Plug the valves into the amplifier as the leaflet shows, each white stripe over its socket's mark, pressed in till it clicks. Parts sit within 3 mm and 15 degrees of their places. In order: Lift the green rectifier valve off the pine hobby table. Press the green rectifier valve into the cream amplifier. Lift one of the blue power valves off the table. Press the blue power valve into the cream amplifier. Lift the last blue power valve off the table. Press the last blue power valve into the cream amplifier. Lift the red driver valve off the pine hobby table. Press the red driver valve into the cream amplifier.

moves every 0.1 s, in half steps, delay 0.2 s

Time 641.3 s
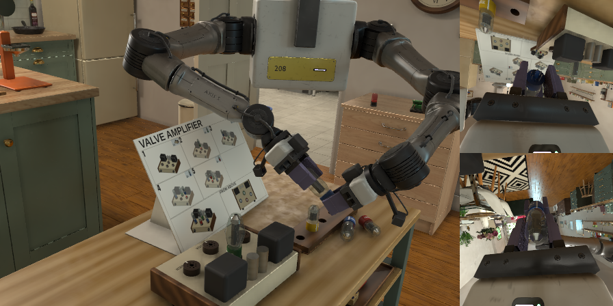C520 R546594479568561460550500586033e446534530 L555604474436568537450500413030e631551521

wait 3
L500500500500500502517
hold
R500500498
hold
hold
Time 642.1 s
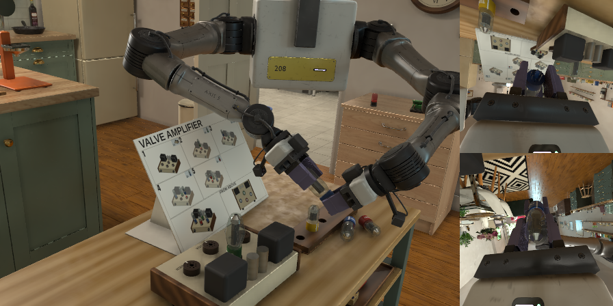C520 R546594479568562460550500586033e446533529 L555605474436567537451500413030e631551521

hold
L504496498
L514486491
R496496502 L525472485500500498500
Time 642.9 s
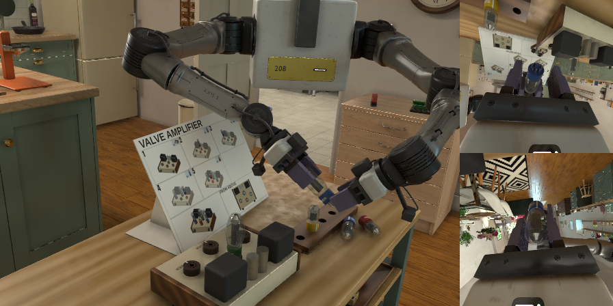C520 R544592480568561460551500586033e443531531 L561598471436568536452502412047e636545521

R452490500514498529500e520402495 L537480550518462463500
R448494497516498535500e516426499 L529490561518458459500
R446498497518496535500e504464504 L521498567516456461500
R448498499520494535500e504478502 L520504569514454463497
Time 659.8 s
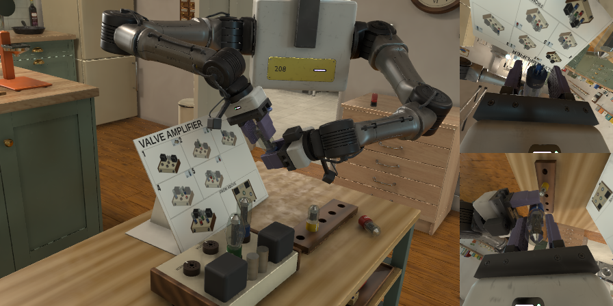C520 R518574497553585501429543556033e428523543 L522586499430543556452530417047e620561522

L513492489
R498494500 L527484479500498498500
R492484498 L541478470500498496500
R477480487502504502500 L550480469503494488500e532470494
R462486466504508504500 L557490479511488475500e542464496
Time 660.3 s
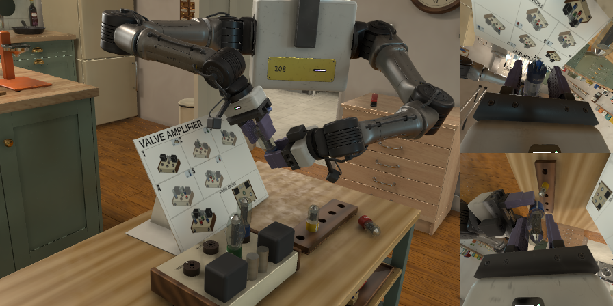C520 R518574497553585501429543556033e428522544 L526583496430544556453531417047e623559522

R453498448510520507500 L562502493514480465500
R451510440519534515500 L562514507516476457500
R455518438523544519500 L561524515518472453500
R455522436523550523500 L557528521516468453500
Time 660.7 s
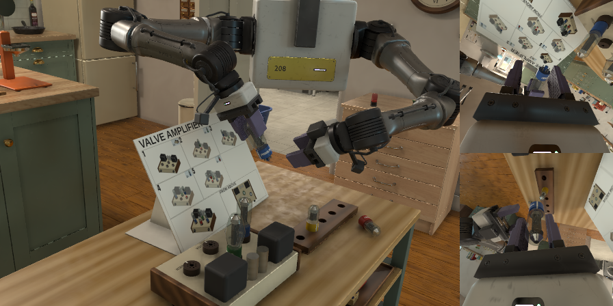C520 R509572489549587501434536566033e429521543 L539582492433553552470545416047e633552522

R455526436521554525500e535482470 L553532525514466453500e554460507
R457526438519554523500e539482470 L551534527514464455500e546458508
R455524436517556523500 L549534528514462455500
R455526436515556523500 L550534529512460457500
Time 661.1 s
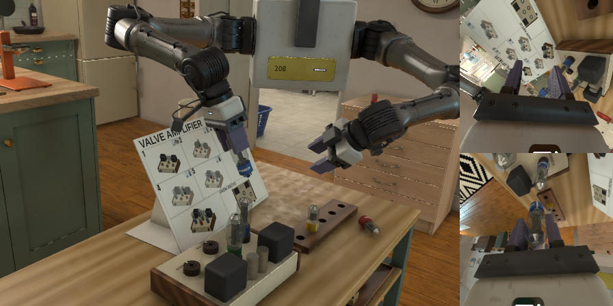C520 R500577475534594501460514590033e436518537 L551588497443569544509559420047e645544523

R457528438513556523500 L548534530508460460500
R457530438511558523500 L550534529508458460500
R457532438507558524500e556506463 L550534529506456462500
R459538440505556524500e560510465 L550534529504454462500e522460507
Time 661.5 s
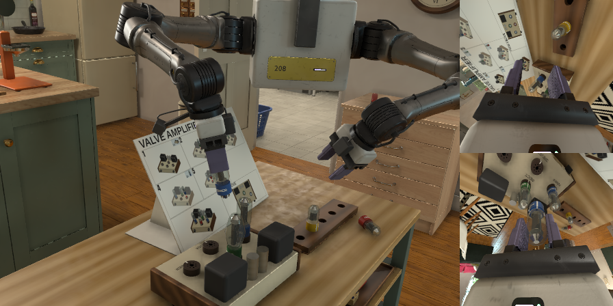C520 R491582462519598501499499600033e445519530 L561596504455582535549556433047e653537526

R463544448503550522500 L548534532502454464500e518462507
R470554455501538516500 L548532530500452466500e514462505
R478560469501522510500 L550534529500450468500
R491558486498510504500 L550534529498450468500
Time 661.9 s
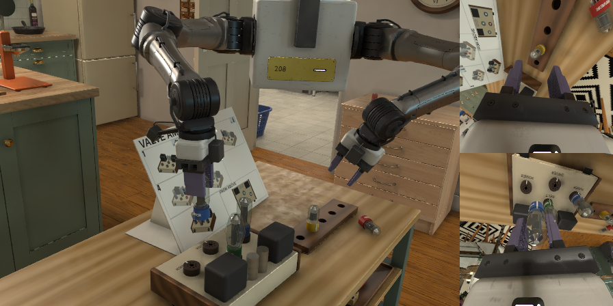C520 R482591449503600500538498593033e458524523 L572603511468592524582539458047e657529527

R498546496 L548536530494448470500
R498528500 L546536530493448472500
R500514500500500500500 L545538528491448474500
Re502504500 L543540526489448475500e514528507
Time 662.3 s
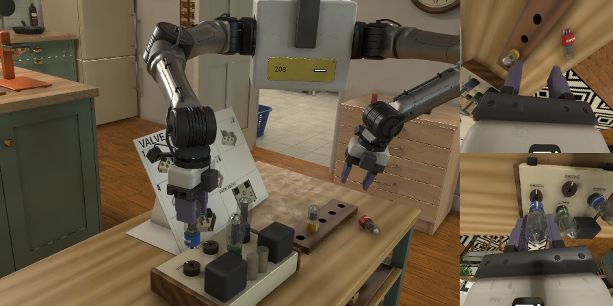C520 R480602447500600500544500590033e461531522 L582611517483598512598518492047e659525529

L539544524491454478500e514546509
L535548522491464484500e514542509
L527550517493478490500e506536506
Re504492498 L512550509e502538504
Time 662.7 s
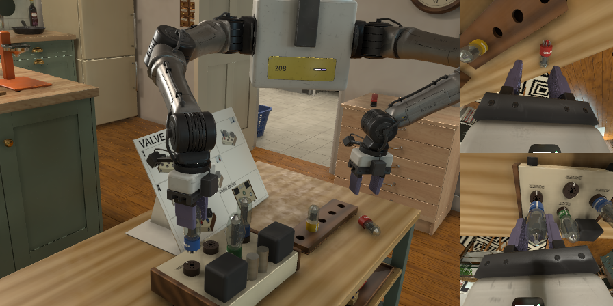C520 R480603447500600500544500590033e461532522 L591620523497600502597502526047e662532531

R500500498 L504542502e502540506
L500528500e504536508
L500514500
hold
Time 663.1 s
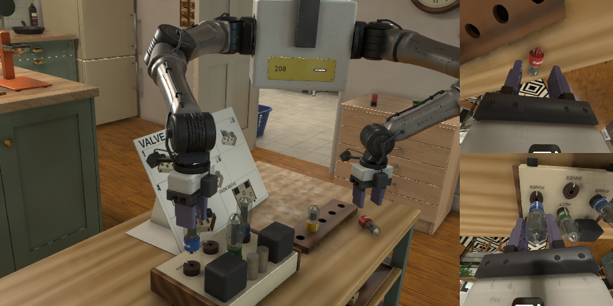C520 R480603446500600500544500590033e462531522 L594630524500600500595500532047e663540532

hold
hold
hold
R500510500500498500500
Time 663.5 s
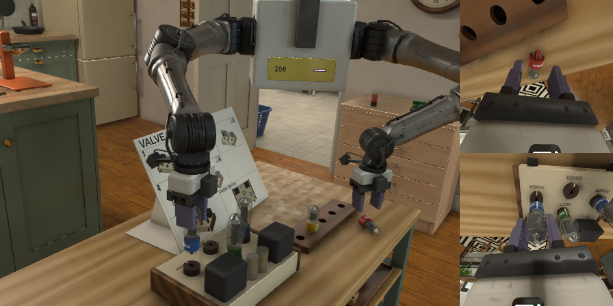C520 R480603446500600500544500590033e462531522 L594631524500600500595500532047e663541532

R500518500500496500500
R502524500
R502524500500498502500
R500520500
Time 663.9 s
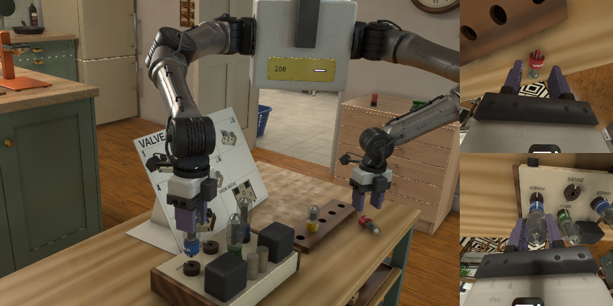C520 R480606446500600500543500590033e462533522 L594631524500600500595500532047e663541532

R500516498
R500514498
R500512500
R500510500
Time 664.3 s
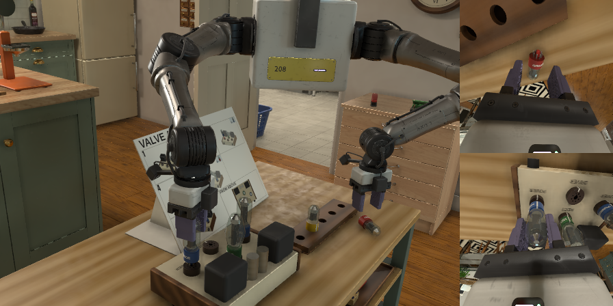C520 R480610446499600500542500591033e464536521 L594631524500600500595500532047e663541532

R500510500
R500506500
hold
hold
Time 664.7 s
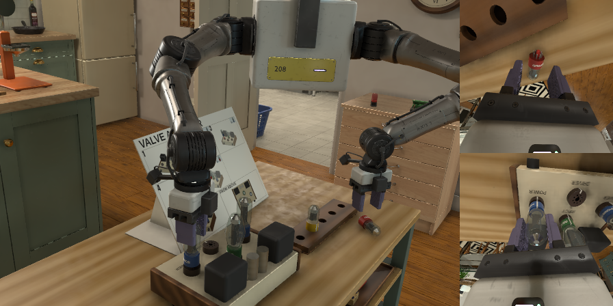C520 R480612446499600500542500591033e464537521 L594631524500600500595500532047e663541532

R500508500
R500516500
R500520500
R500524502
R500528502
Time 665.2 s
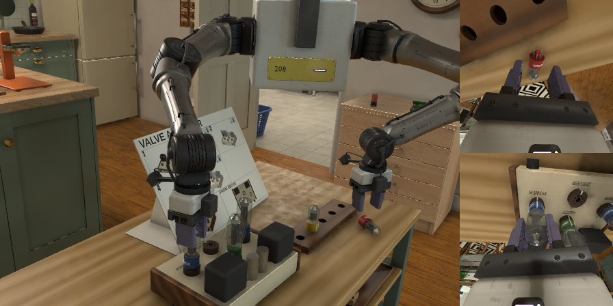C520 R480613446500600500542500591033e465538521 L594631524500600500595500532047e663541532

R500530502
hold
R498526502
R498518502
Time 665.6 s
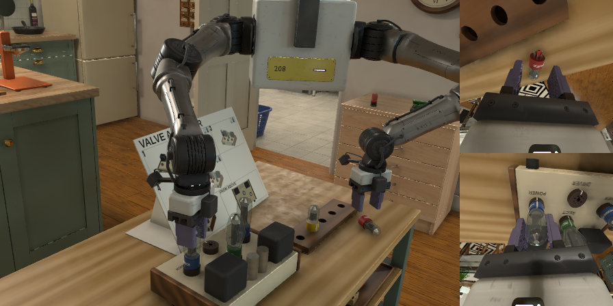C520 R480613446500600501542500591033e465539521 L593631524500600500595500532047e663541532

R498508502
R500502500
R500496500
hold
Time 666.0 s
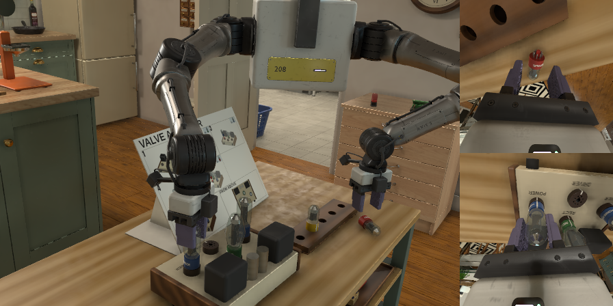C520 R480613446499600500542500591033e465538521 L594631524500600500595500532047e663541532

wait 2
R500498500500500500515 L500510498
R500500500 L500522498
L500540498
L500550498
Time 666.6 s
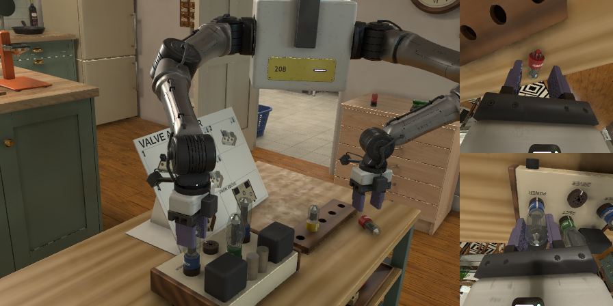C520 R480613446500600500542500591033e465538521 L594632524500600500595500532047e662543532

L500548500
L502536500
L502524500
L500514500500500502460
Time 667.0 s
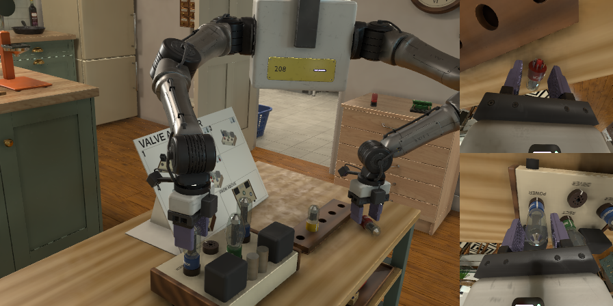C520 R480613446499600500542500591048e465538521 L594642524500600500595500532047e660549532

L500508500500500502460
L500506498500500500460
L500502498500500500460
L500500500500500500463
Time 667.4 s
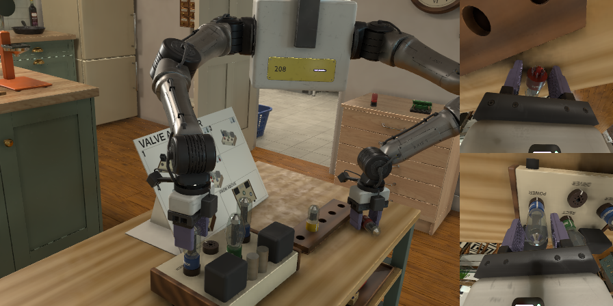C520 R480613446500600500542500591048e465538521 L594645524499600500595501532041e660551532

hold
hold
hold
hold
R500486500 L500486500
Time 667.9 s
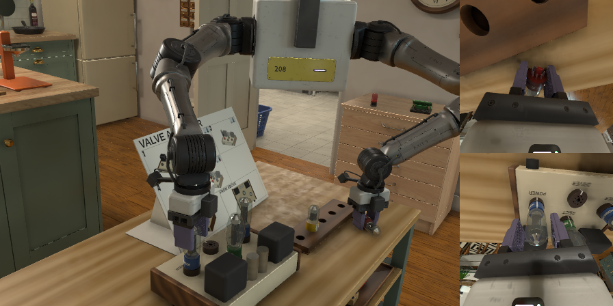C520 R480613446500600500542500591048e465538521 L594645524500600500595500532030e660551532

R500468500e492472500 L500470500e504474496
R500440498500498498500e484454505 L496452498500504500500
R498418498500492498496e478448505 L490438497502510504500
R498398500500482494500e472444509 L478436493507520510500
R502390500499470488500e473444513 L467440490511534515500
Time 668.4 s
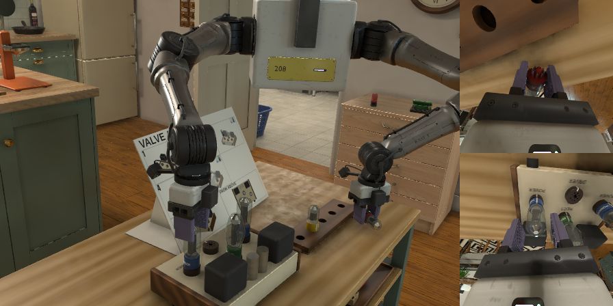C520 R481604446500600500541500591048e461530522 L594637524499600500595501530030e662544532

R504388500497458482500e473448515 L455448486511546519500
R506386502495448478500 L447452485511550523500
R511390515493444476500 L443456483509552528500
R520400533491442476500 L441460481508552530500
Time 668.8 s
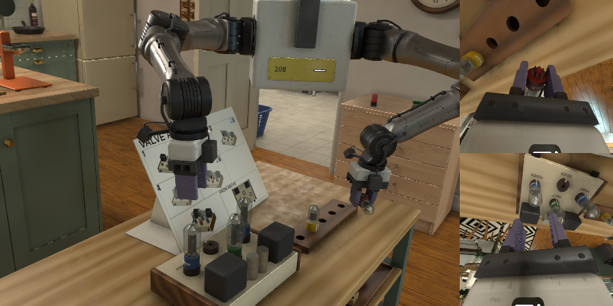C520 R481580446510599499517499599044e455519525 L586625521488599509599512504030e660536530

R531420558487442477500e438466539 L439462483506552532500
R542442580485442477500e427476552 L439466483504550532500
R549466594483444477500e425494556 L439466481502550534500
R553484601481444477500e429508556 L439466481500550536500
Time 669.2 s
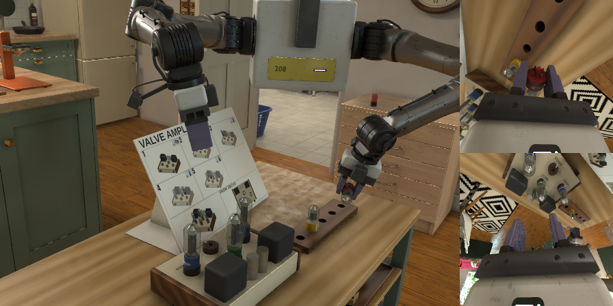C520 R486561455527596499474508596044e442512533 L573616517472594521589533468030e656537527

R555494603479446475500e437520551 L439466481496548538500
R557500603477448475500e444524549 L439466481494546540500
R557510601479456479500e456520542 L439466481494544540500
R559518595483466485500 L439464481492542540500
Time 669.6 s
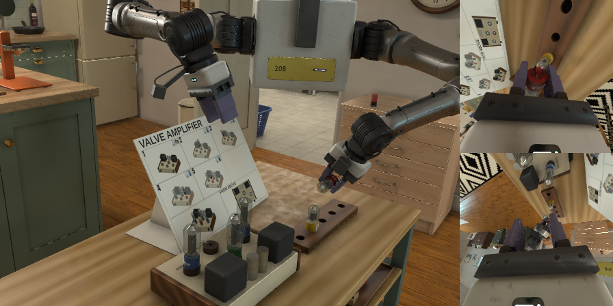C520 R497557477543590499441529575044e428515545 L560608513458585533560553440030e651544526

R558532575489478489500 L439464479490540543500
R555546553496490492500 L441464479488538545500
R541546528500496496500 L441464479486536547500
R527532511 L439464479484536547500
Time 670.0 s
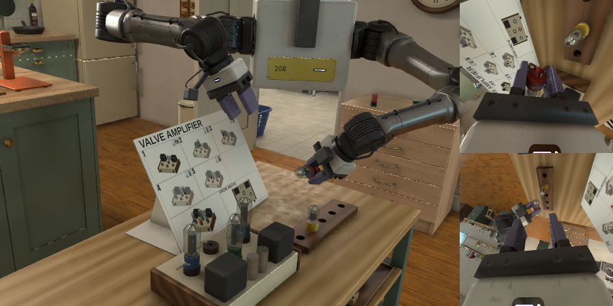C520 R509562495552585500430543557044e424519549 L547601509446572543520561423030e643552524

R512516501500500500500 L439464479484534549500
R502506500 L437464479482530549500e444530497
L439464479482526549500e442524497
L443464479482524545500
